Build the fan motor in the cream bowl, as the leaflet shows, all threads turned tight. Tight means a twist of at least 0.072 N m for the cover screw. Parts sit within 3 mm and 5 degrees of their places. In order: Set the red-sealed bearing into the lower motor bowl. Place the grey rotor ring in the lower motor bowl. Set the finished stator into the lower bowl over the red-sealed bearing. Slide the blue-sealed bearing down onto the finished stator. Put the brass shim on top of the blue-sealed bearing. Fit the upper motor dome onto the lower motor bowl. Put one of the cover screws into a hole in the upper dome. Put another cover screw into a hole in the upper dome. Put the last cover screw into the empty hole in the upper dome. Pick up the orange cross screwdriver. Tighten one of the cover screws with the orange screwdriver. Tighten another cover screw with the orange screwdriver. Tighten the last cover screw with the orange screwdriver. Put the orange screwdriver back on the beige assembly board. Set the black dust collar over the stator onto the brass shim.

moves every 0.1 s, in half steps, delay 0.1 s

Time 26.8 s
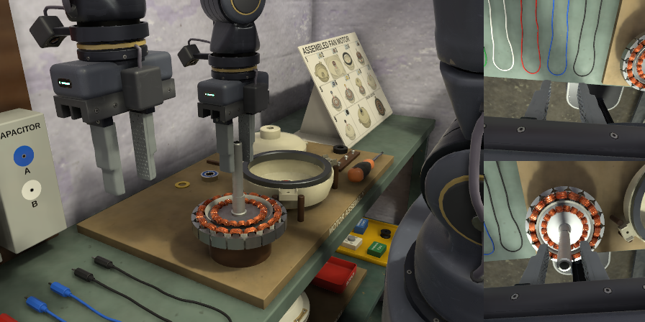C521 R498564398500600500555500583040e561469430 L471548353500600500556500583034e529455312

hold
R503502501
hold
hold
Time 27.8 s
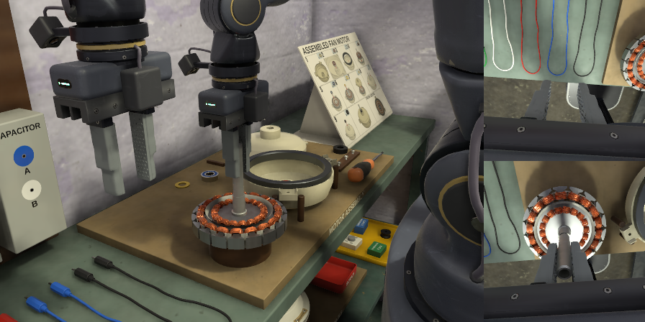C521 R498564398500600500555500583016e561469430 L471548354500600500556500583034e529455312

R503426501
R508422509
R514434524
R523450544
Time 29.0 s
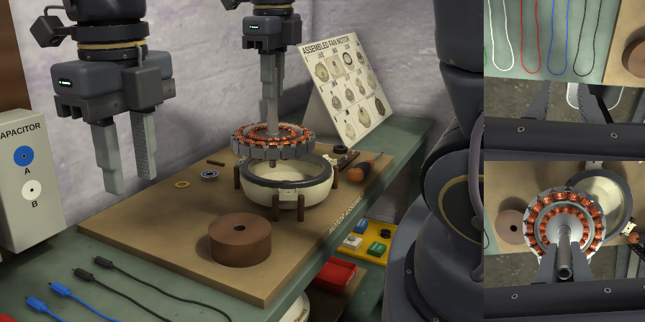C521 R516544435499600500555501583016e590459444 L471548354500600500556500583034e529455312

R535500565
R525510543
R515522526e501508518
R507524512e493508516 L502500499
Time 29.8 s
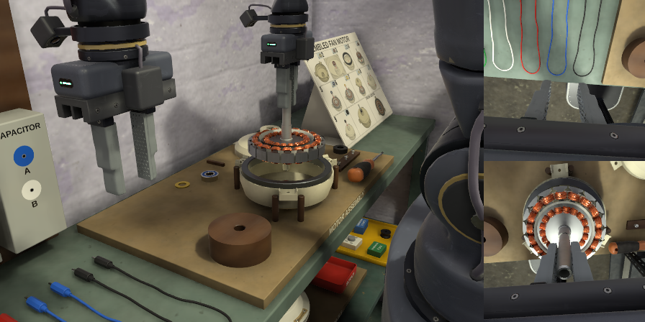C521 R521552446500600500555500583016e593460448 L471548354500600500556500583034e529455312

hold
hold
hold
R502490496
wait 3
R502502499
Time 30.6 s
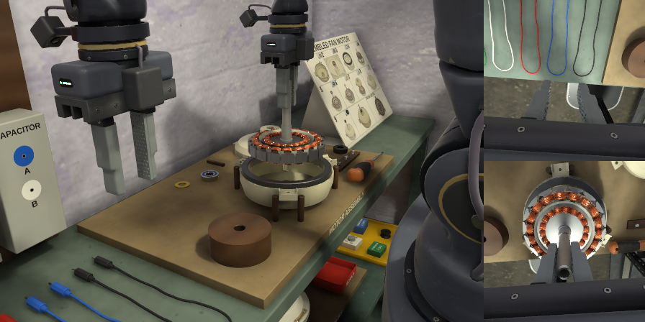C521 R521552446500600500555500583016e593460448 L471548354500600500556500583034e529455312

R502516499
R503520501
R503514501501500502500
R502510499
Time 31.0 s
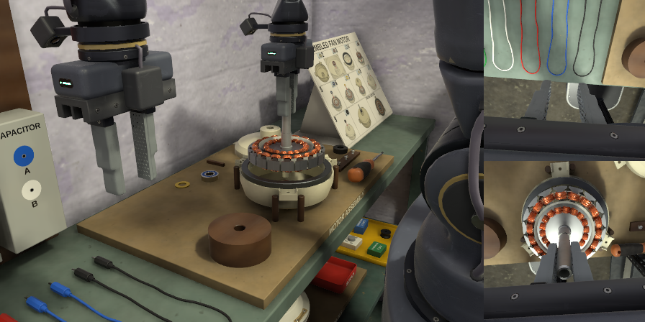C521 R521557446499600500555501583016e591461449 L471548354500600500556500583034e529455312

R502506499
R502504499
R502508499
R502516499
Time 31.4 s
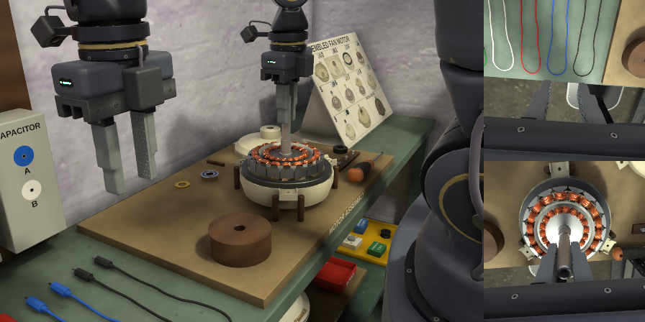C521 R521559446499600500555500583016e590461449 L471548354500600500556500583034e529455312

R502526499
R503532501
R506538499
hold
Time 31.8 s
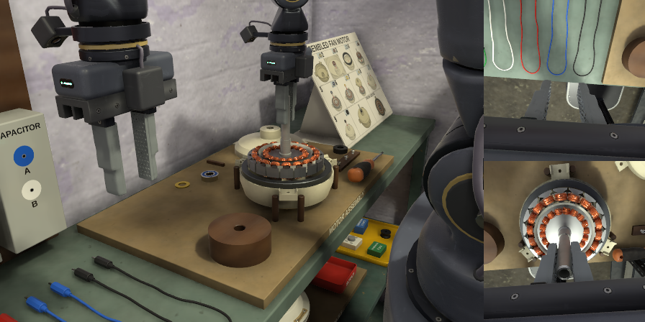C521 R520560447498600501555500583016e589462449 L472548353500600500556500583034e528455313

R506534499498500497500
R505528497
hold
R508522498
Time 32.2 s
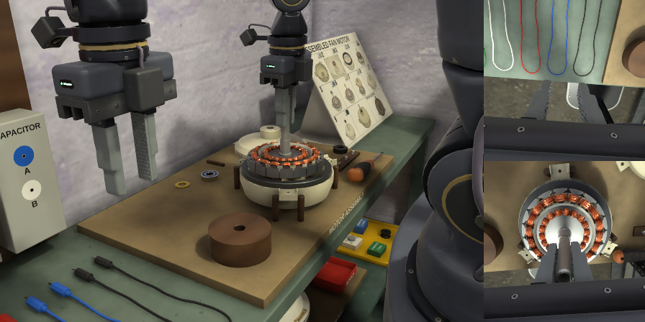C521 R520561446498600502555500583016e588462449 L472548354500600500556500583034e528455313

R509504499497500499500
R508486498498500501500
R506480499500500500500
R503480498503498501500
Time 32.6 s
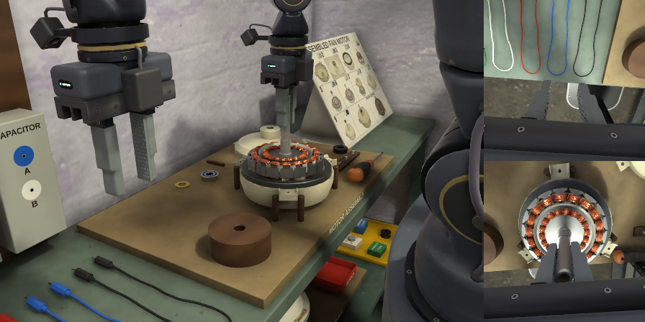C521 R521561447498600501555500583016e590462449 L471548354500600500556500583034e529455312

hold
hold
R502488499
hold
hold
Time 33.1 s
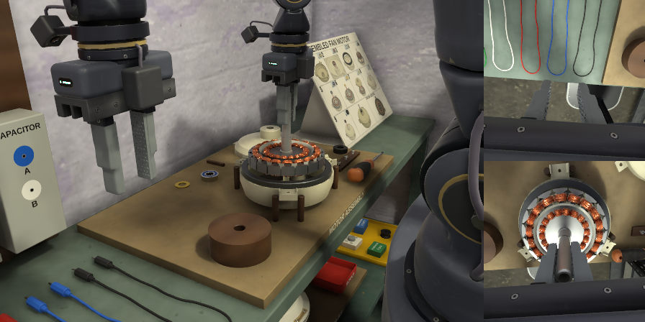C521 R521560446498600502555500584016e590461448 L471548354500600500556500583034e529455312

R502494499
R502498499
R504502500
R504500500
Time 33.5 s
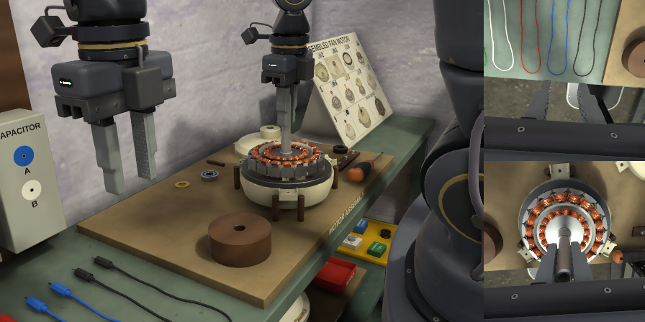C521 R521561446497600502555500584016e590461449 L471548354500600500556500583034e529455312

R502500499
R502500499
R502500499
R502500499
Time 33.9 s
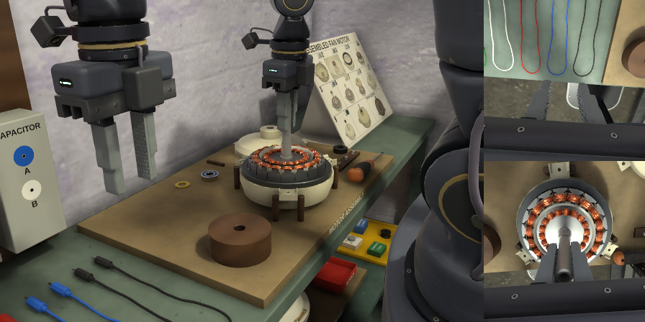C521 R521563446497600502555500584016e589462449 L471548354500600500556500583034e529455312

R502500499
R502500499
R502500499
R502500499501500502500
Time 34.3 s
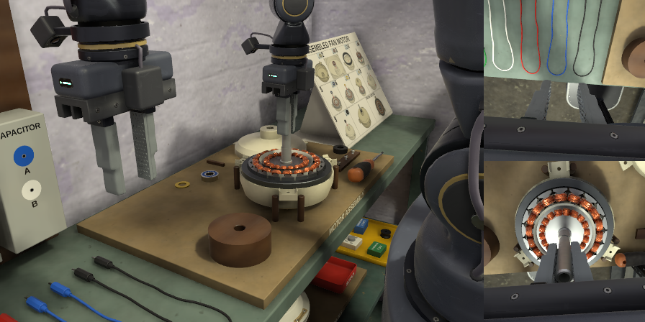C521 R521566446498600502555500584016e587462449 L471548354500600500556500583034e529455312

R502498499
R502498499
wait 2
R503502501500500500520
R503498501
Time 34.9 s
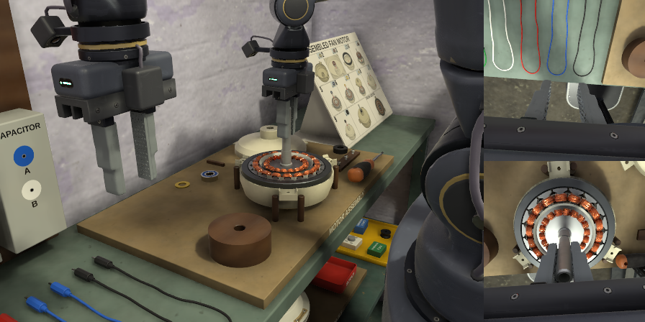C521 R521567446497600502555500584016e587463450 L471548354500600500556500583034e529455312

hold
hold
R503500498
hold
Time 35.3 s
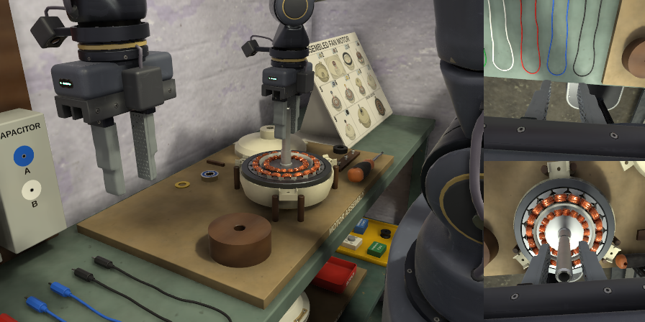C521 R521566446497600502555500584036e587463450 L471548354500600500556500583034e528455312

hold
hold
R502482499501500502522
R502462499
R502444499
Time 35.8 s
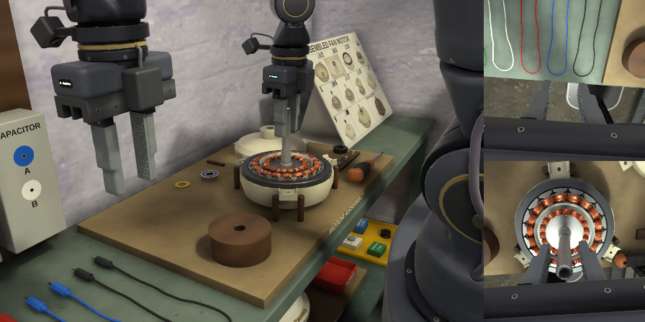C521 R521563446497600503555500584036e589462449 L471548354500600500556500583034e529455312

R501440502
R492454507500502500500
R483482510499504498500
R467512519499508498500
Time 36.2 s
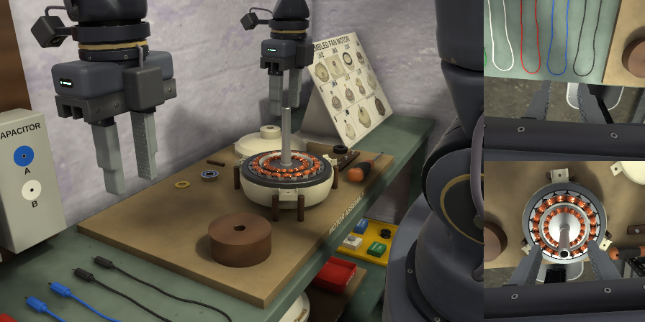C521 R519554448497600502556500583058e591460448 L471548354500600500556500583034e528455312

R455536526498510501500
R442552536498512501500
R435560540499512498500
R430564543499514498500
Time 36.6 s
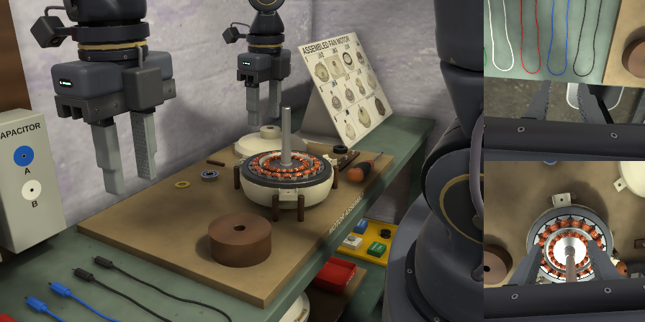C521 R507564455498600501563500578058e577468452 L471548354500600500556500583034e529455312

R430566543500514500500
R430564543500514500500
R429564541500514500500
R434560538498514501500
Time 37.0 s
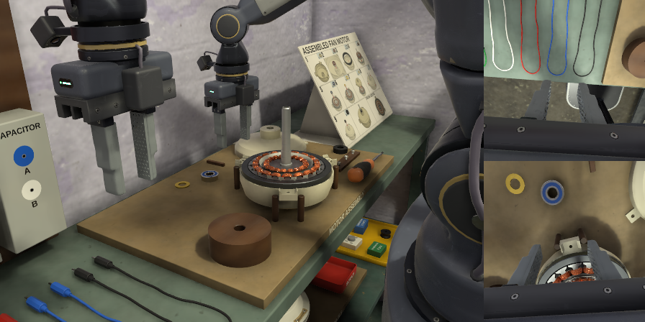C521 R491578464500600501571500571058e560482455 L471548354500600500556500583034e529455312

R446550534499512503500
R459536526501508502500
R472522516500506500500
R488508507
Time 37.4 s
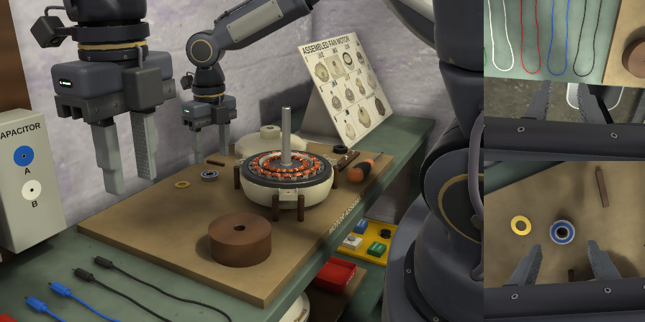C521 R482587469500600500575500566058e551494456 L471548354500600500556500583034e529455312

R499502503
hold
hold
R500510500e499510505
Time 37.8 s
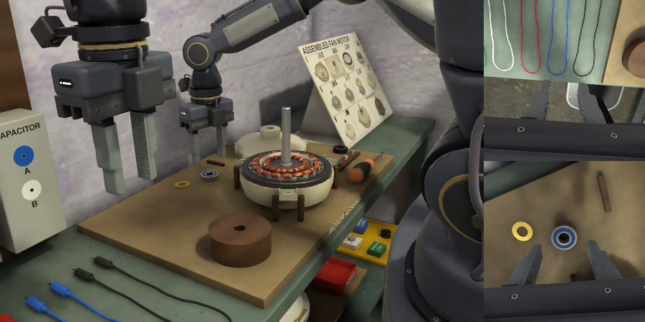C521 R481588470500600500575500566058e551494456 L471548354500600500556500583034e529455312

R500522500e495518507
R500528500
R500526500502498499500
R503524501
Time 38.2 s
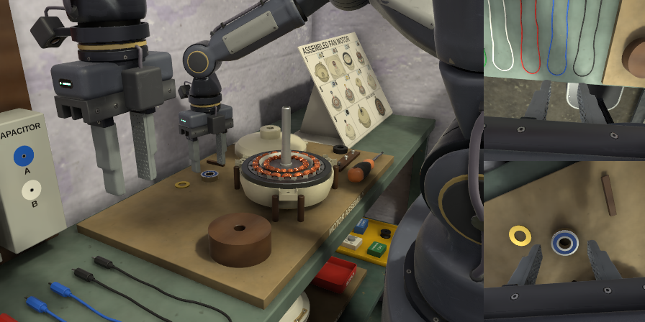C521 R481593470500600500575500566058e550498457 L471548354500600500556500583034e529455312

R503518501501500502460
R503512501501500502460
R502506499500500500460
R502502499
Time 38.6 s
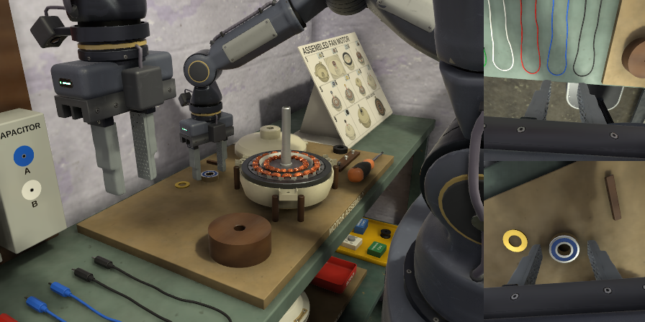C521 R481596470500600501575500566052e549499457 L471548354500600500556500583034e529455312

R502500499500500500460
R503498501500500500460
hold
hold
R502498499
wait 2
R507482496
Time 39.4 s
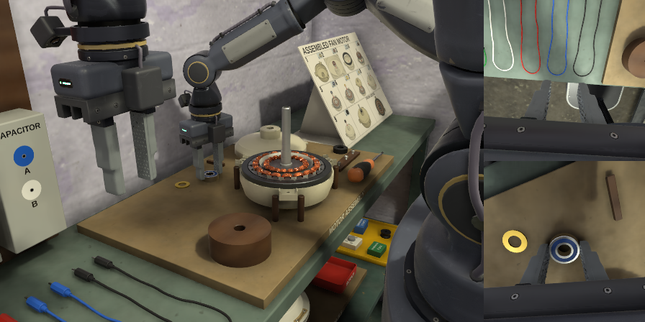C521 R481596470500600501575500566039e549499457 L471548354500600500556500583034e529455312

R515462494
R530440485
R546426476
R556416470
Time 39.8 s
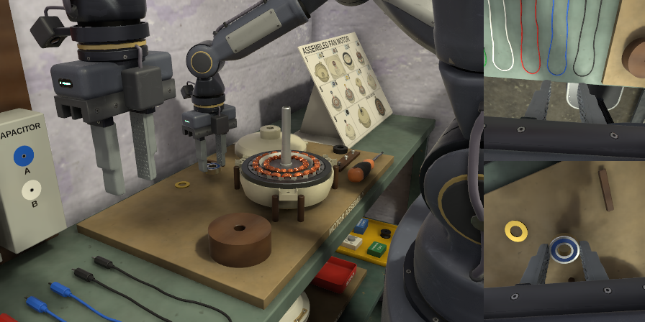C521 R485588468500600501575500566039e555489456 L471548354500600500556500583034e529455312

R563412469
R564412468
R568412466
R567414464
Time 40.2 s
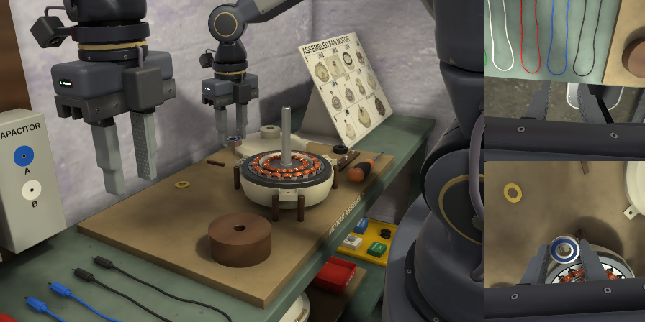C521 R498569461499600501575500566039e570473452 L471548354500600500556500583034e529455312

R567416464
R563424466e574458485
R559434471
R547456478
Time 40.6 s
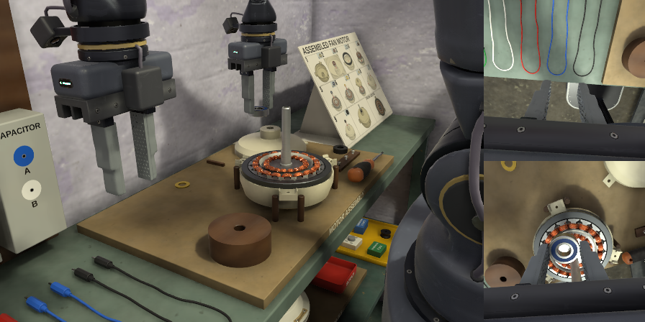C521 R511553454499600501575500566039e586463448 L471548354500600500556500583034e529455312

R534476483
R519492489
hold
R502498499
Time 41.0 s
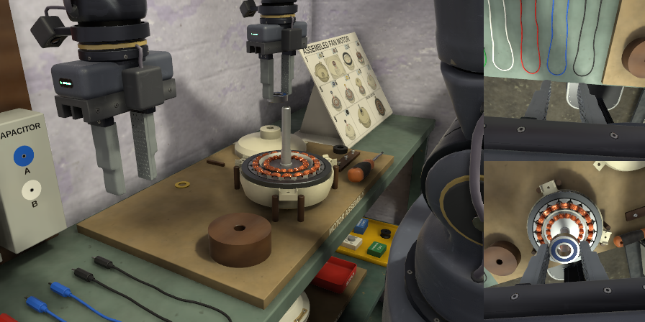C521 R517548451500600501575500566039e590461447 L471548354500600500556500583034e529455312

hold
R503498498
R512502489
R521504476
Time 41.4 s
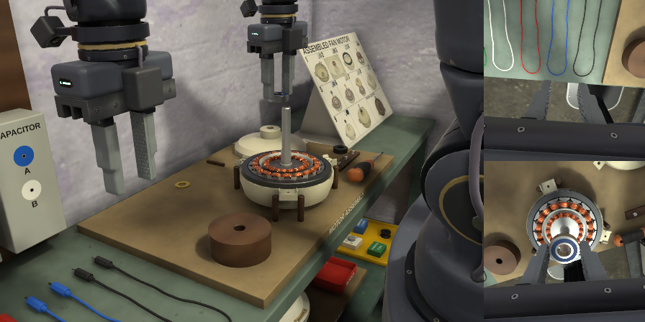C521 R518549450500600501575500566039e591460447 L471548354500600500556500583034e529455312

R519508477
R513510486
R508512493
R503514498
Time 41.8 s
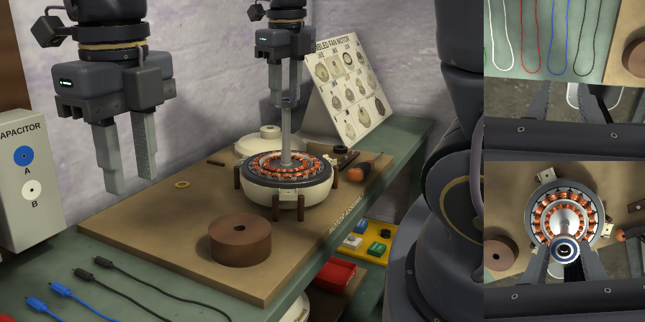C521 R521551447500600501575500566039e592460446 L471548354500600500556500583034e529455312

R502514499
R503512501
R503510501
R503510501
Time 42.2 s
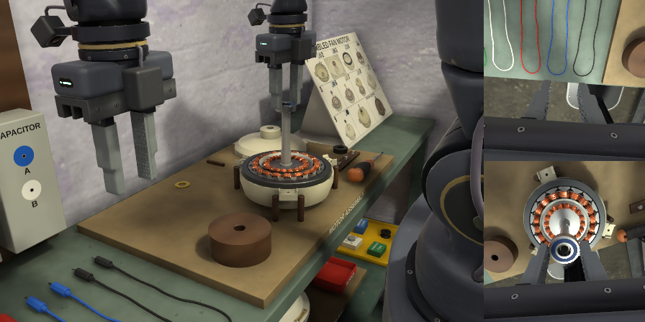C521 R521552446500600501575500566039e592460446 L471548354500600500556500583034e529455312

hold
hold
R502498499
hold
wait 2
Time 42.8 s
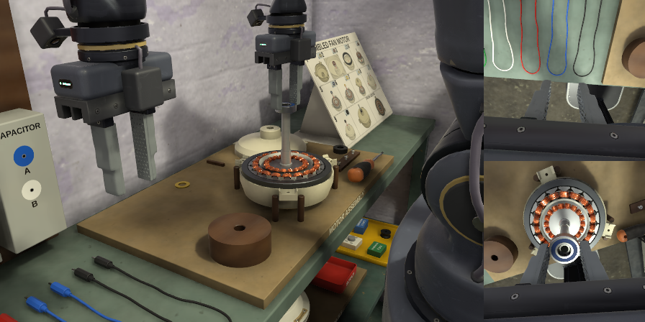C521 R521552446500600501575499566039e592460446 L471548354500600500556500583034e529455312

R503500501500500500510
R503500501500500500509
hold
hold
hold
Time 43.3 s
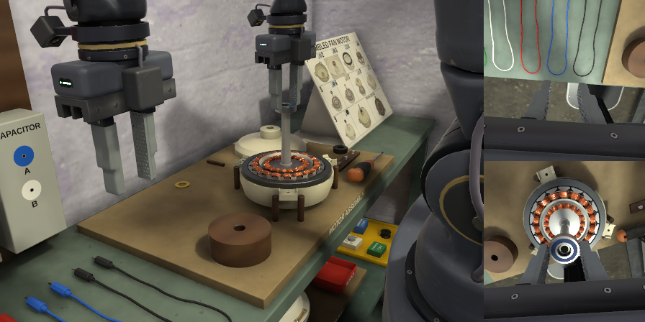C521 R521552447500600501575500566048e592460446 L471548354500600500556500583034e529455312

R502498499
hold
R502492499
R502486499
R503486498
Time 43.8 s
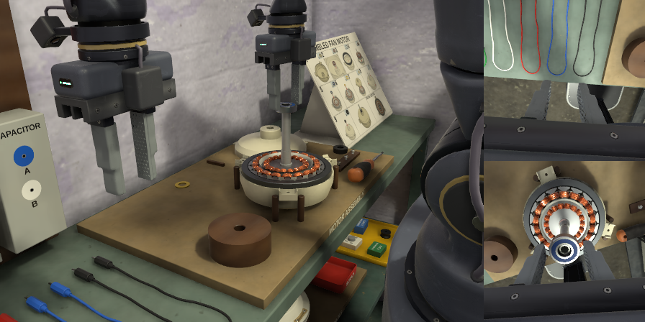C521 R521552447500600501575499566048e592460446 L471548354500600500556500583034e529455312

R503490501
R503494501498500501500
hold
hold
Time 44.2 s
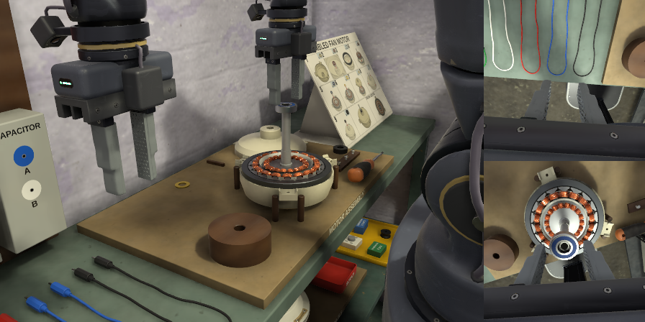C521 R521550447500600500575500566048e593459446 L471548354500600500556500583034e529455312

R502500499500500500475
hold
hold
hold
hold
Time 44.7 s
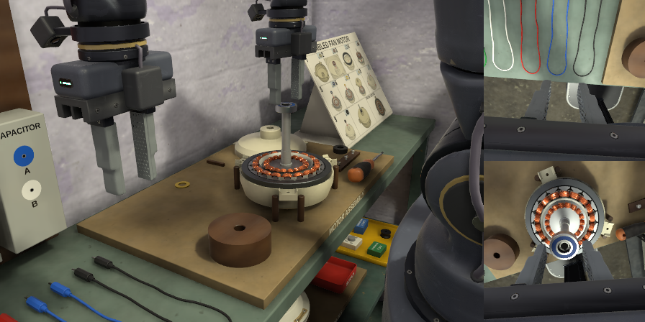C521 R521550447500600500575500566031e593459446 L471548354500600500556500583034e529455312

hold
hold
R502508499
R502520499
R502530499
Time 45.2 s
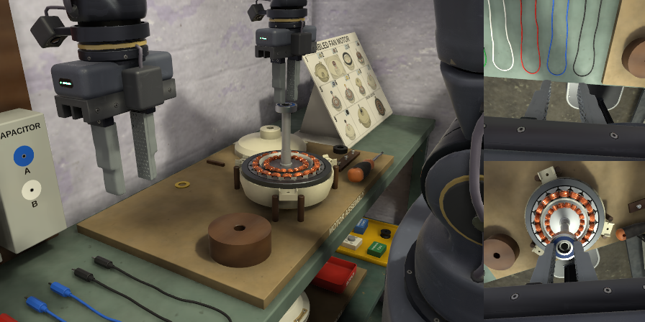C521 R521550447500600500575500566023e593460446 L471548354500600500556500583034e529455312

R504538500
R504548500
R504550500
R504548500
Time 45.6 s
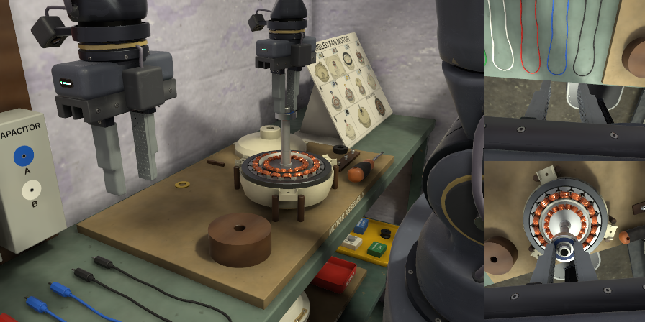C521 R521556446499600500575500566023e590461447 L471548354500600500556500583034e528455312

R504548500
R503550501
R504550500
R504550500
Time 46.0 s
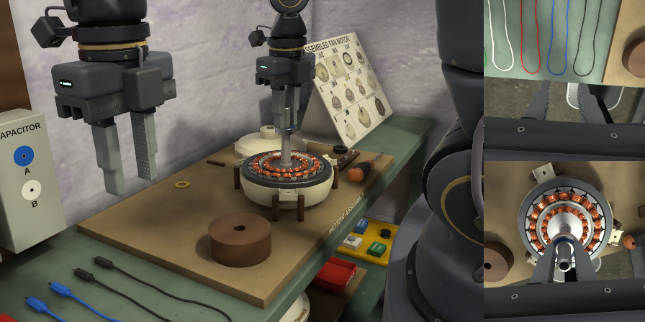C521 R521564446499600500575500566023e586462448 L471548354500600500556500583034e528455312

R504550500
R504548500
R504544500
R503534501500500500500
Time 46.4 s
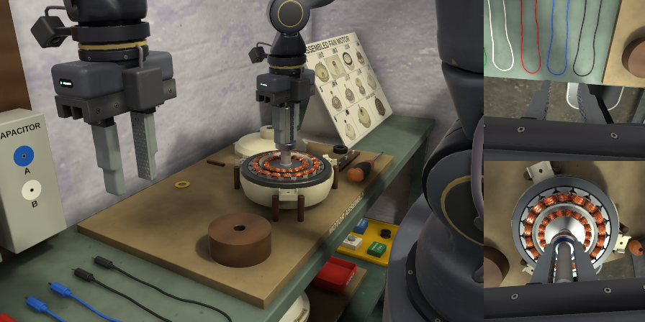C521 R521571446499600500575500566023e583464449 L471548354500600500556500583034e528455312

hold
hold
hold
R503498501500500500525
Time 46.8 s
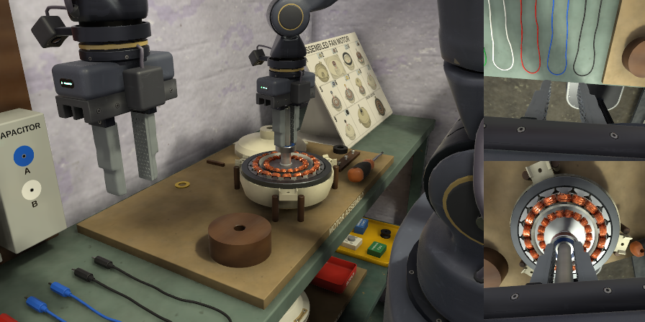C521 R521571446500600501575500566023e583464449 L472548353500600500556500583034e528455312

R503464501
R502430499
R503420498
R496436505
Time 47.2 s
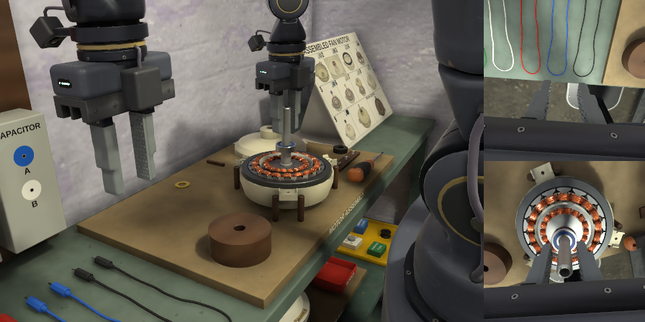C521 R521559447500600501575500566046e589461447 L471548354500600500556500583034e529455312

R486464512500498500500
R472496523500494500500
R456522532500492500500
R442544540500492500500
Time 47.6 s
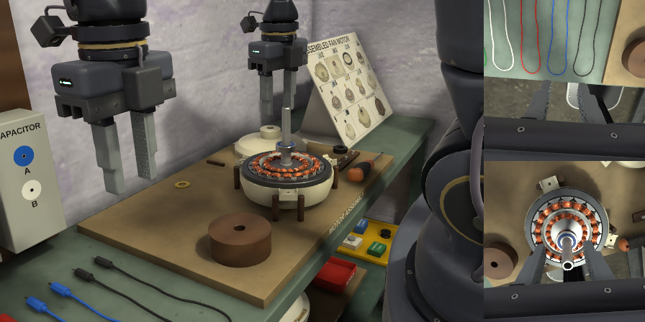C521 R515557451500600500572500569048e585463448 L471548354500600500556500583034e529455312

R431556544500490500500
R424560544500488500500
R420560537501488502500
R418560526501488502500e422572522
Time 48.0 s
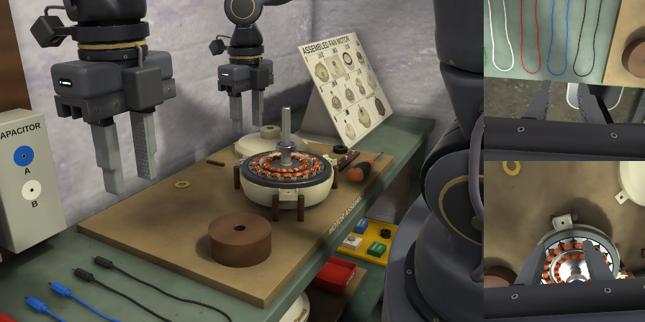C521 R498570460500600500567500575048e568475453 L471548354500600500556500583034e529455312

R416562518501488502500
R412560511501488502500
R412558504501488502500
R417554497499490503500
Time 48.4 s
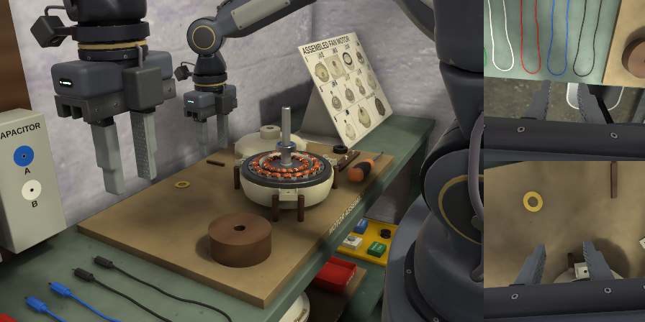C521 R480583463500600500560500580048e551492455 L471548354500600500556500583034e529455312

R427546493499492503500
R446532494501492502500
R467522496
R485510497
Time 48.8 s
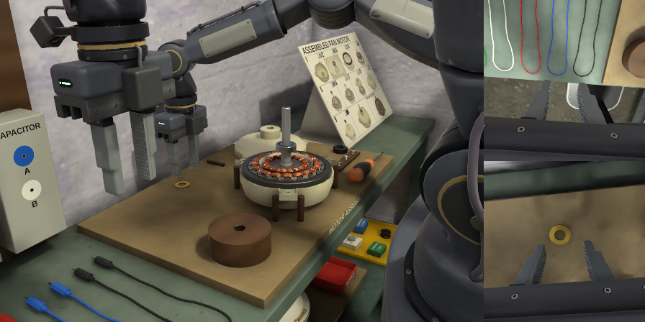C521 R468590462500600500556500583048e543504452 L471548354500600500556500583034e529455312

hold
hold
hold
hold
R500512500
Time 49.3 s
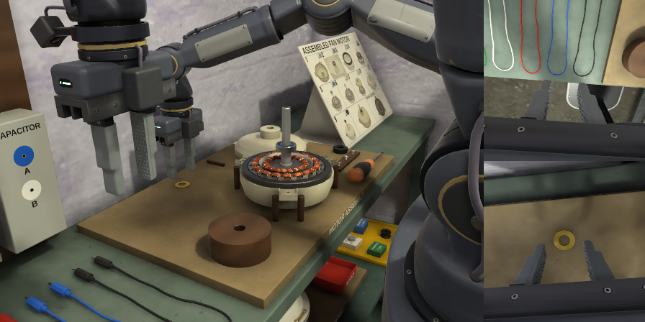C521 R467591462500600500556500583048e541507451 L471548354500600500556500583034e529455312

R500526500500498500500
R503532501
R503526501500500500460
R503516501500500500460
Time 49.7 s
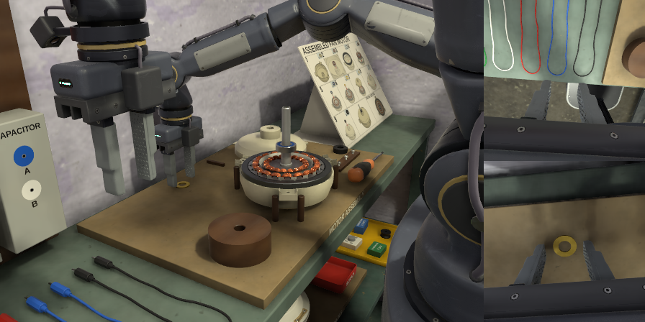C521 R467597462500600500555500584048e540510451 L471548354500600500556500583034e529455312

R503508501500500500460
hold
R502500499500500500463
hold
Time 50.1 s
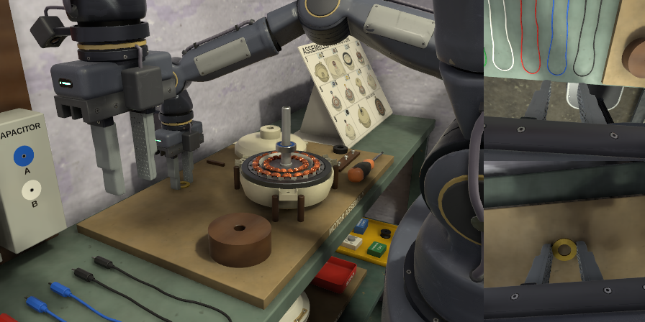C521 R466598462500600500555500584031e539511451 L471548354500600500556500583034e529455312

hold
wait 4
R511484498
R519466496
R536450491
